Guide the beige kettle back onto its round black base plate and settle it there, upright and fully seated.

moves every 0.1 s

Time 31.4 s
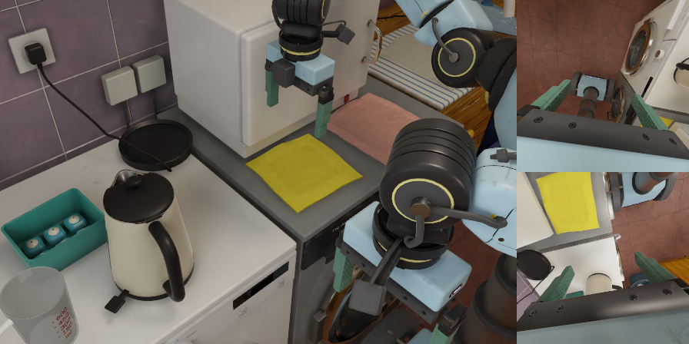C542 R516633430500600499566499425110e548566497 L534622325500600501434499576110e605580304

R500500500500500500460
R499500499500499500460
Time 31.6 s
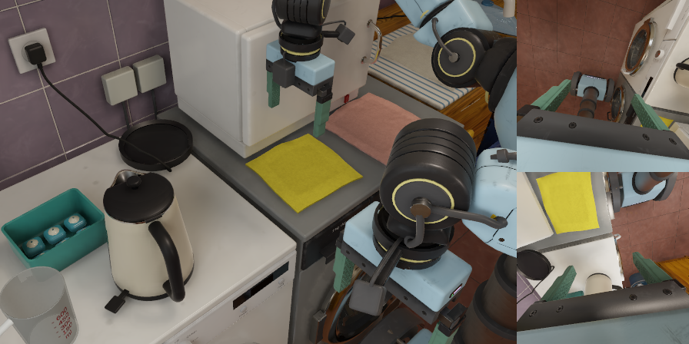C542 R516633429500600499566499425096e548566497 L534622325500600501434499576110e605580304

R497499497500498500462
R492499494500495500500
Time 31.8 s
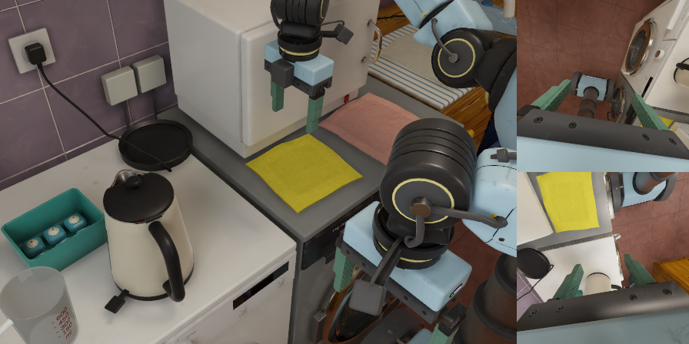C542 R515632429500600499568499426070e547566496 L534622325500600501434499576110e605580304

R488500490501491499500
R483500486501488499500
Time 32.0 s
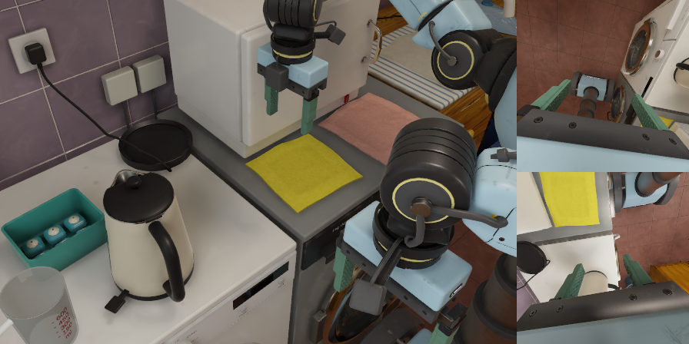C542 R512632426501600500573499432070e544567494 L534622325500600501434499576110e605580304

R479500483501485499500
R477501480501483499500
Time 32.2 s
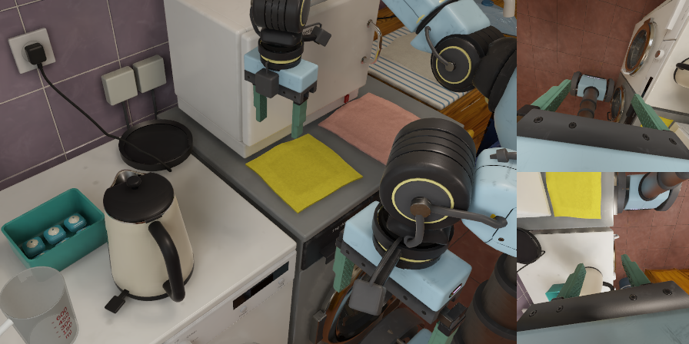C542 R507632422502600501581499441065e539567490 L534622325500600501434499576110e605580304

R476502479501482500500
R476503479501482500500
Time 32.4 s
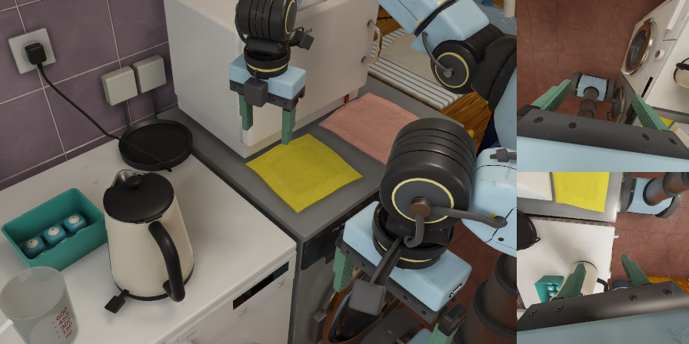C542 R502633418502600502588499452065e534566484 L534622325500600501434499576110e605580304

R475504480501482500500
R475505480501482500500
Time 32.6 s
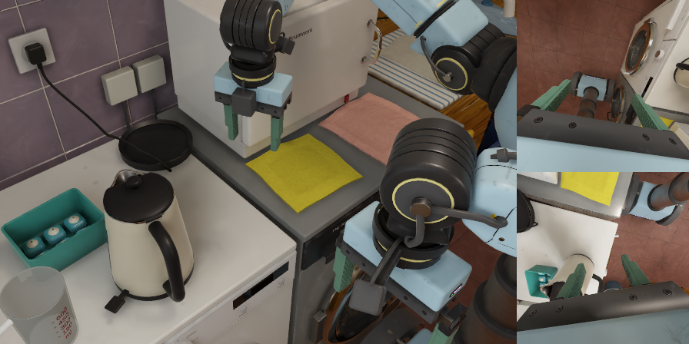C542 R496634414502600504594500465065e530565478 L534622325500600501434499576110e605580304

R476506480501482500500
R476506480501483500500
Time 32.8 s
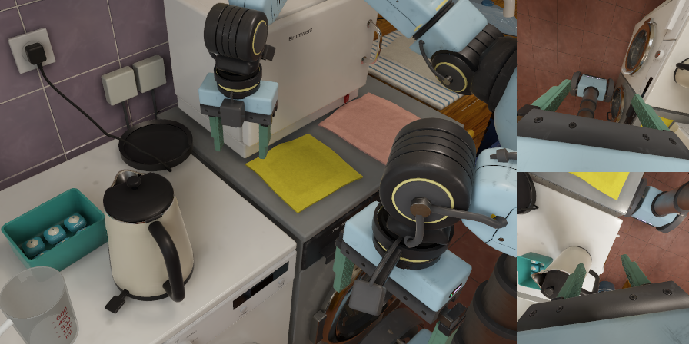C542 R491635409502600505597500478065e527564472 L534622325500600501434499576110e605580304

R476506480501483500500
R476507480501482500500
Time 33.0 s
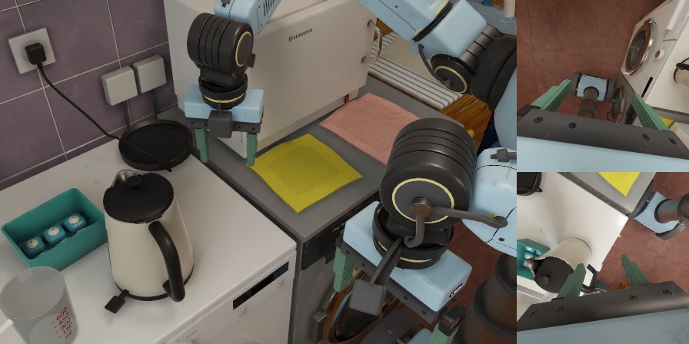C542 R486637405501600506600499490065e524564465 L534622325500600501434499576110e605580304

R476507480500482500500
R476507480500482500500
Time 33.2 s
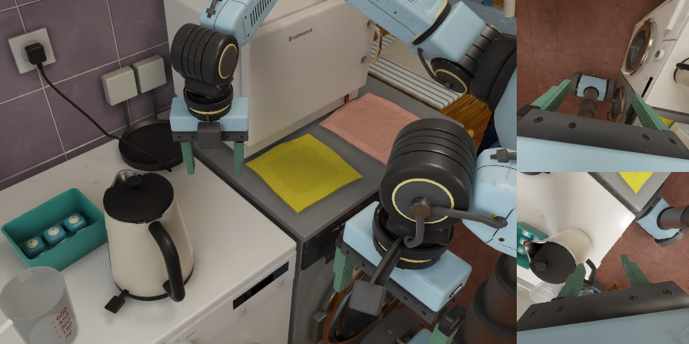C542 R482638402501600506600499501065e521565459 L534622325500600501434499576110e605580304

R476508481501482501500
R476508481501483501500
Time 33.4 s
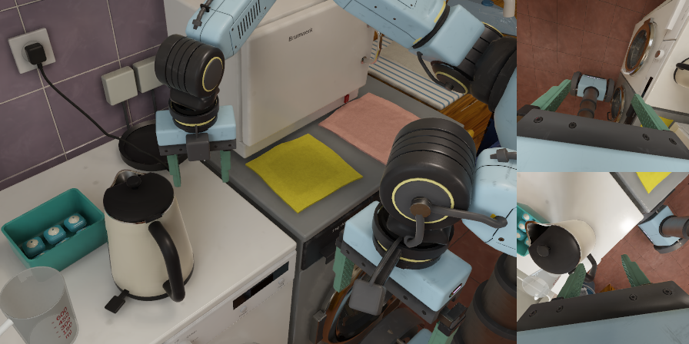C542 R476640398499600507599499514065e519567453 L534622325500600501434499576110e605580304

R476508480501483501500
R476508480501482500500
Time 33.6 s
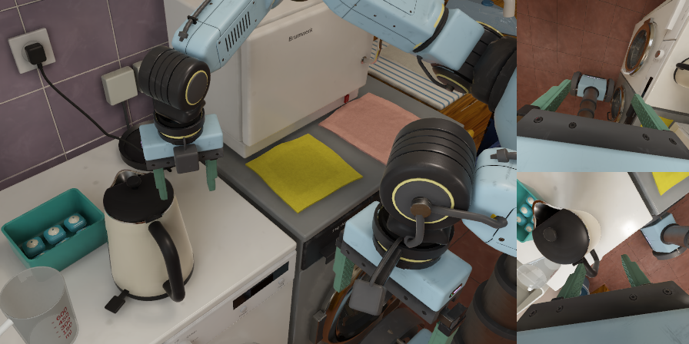C542 R470642392498600508595500530065e517569446 L534622325500600501434499576110e605580304

R476508481501482501500
R479507483501485501500
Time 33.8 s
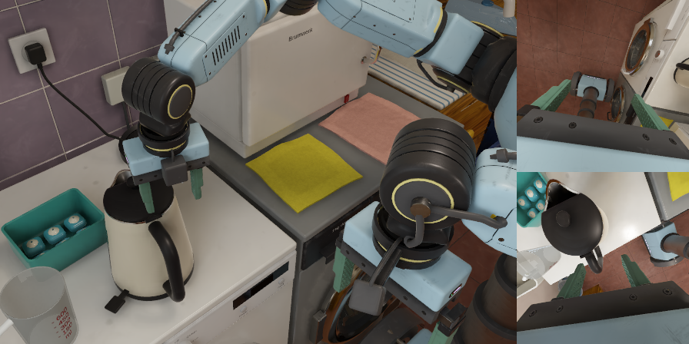C542 R465643388496600509591500542065e515572440 L534622325500600501434499576110e605580304

R483506486501487501500
R487505490500490501500
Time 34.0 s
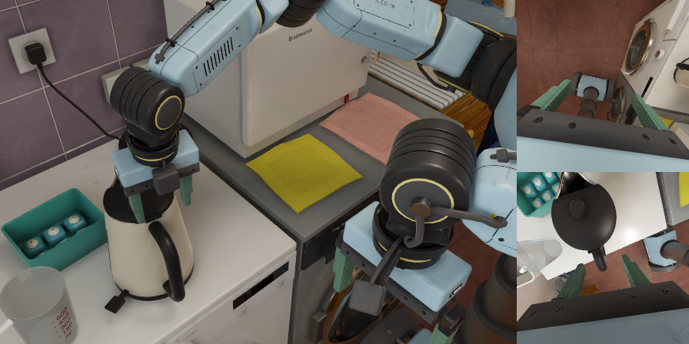C542 R462644386496599509587499549065e514574435 L534622325500600501434499576110e605580304

R492503493500494501500
R496501497
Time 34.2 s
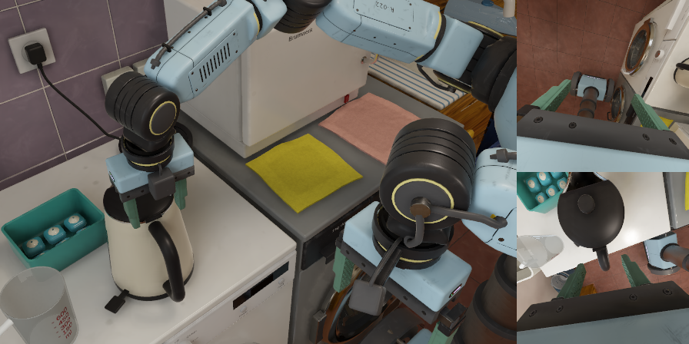C542 R460645384495599509585500553065e513576433 L534622325500600501434499576110e605580304

hold
hold
R500501500
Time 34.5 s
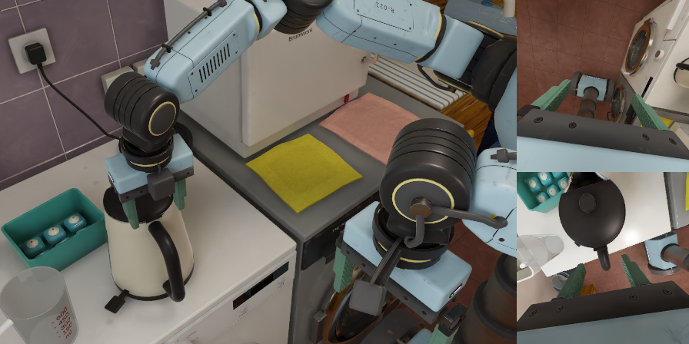C542 R460645384494599509585500553065e513576432 L534622325500600501434499576110e605580304

R499504500
R498509500
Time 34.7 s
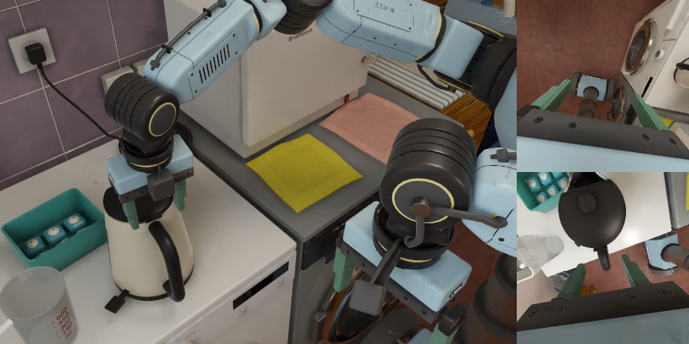C542 R460646384494599509585500553065e513576432 L534622325500600501434499576110e605580304

R498517500
R498526501
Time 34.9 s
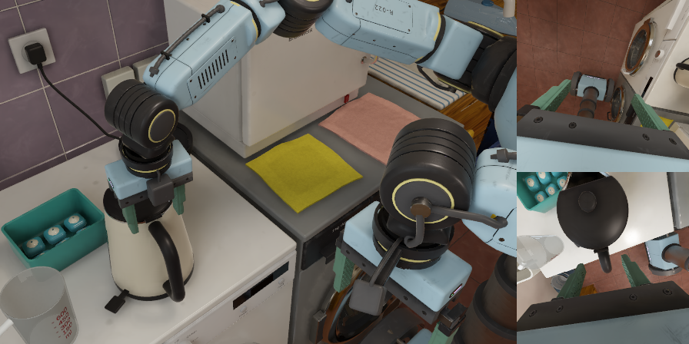C542 R459649384494599509585500553065e512578432 L534622325500600501434499576110e605580304

R498534501
R498539502
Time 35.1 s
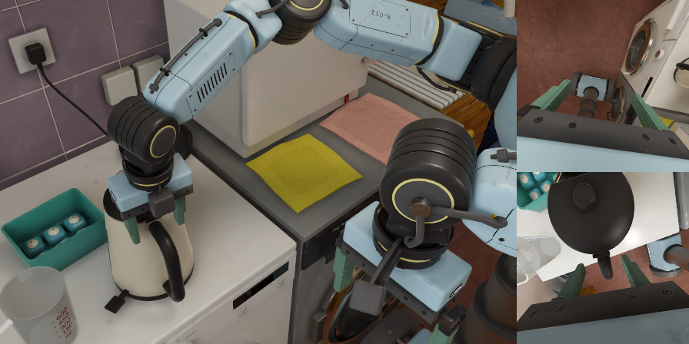C542 R459656385494599509585500553065e511581431 L534622325500600501434499576110e605580304

R498536502e497512493
R498530502e500505488
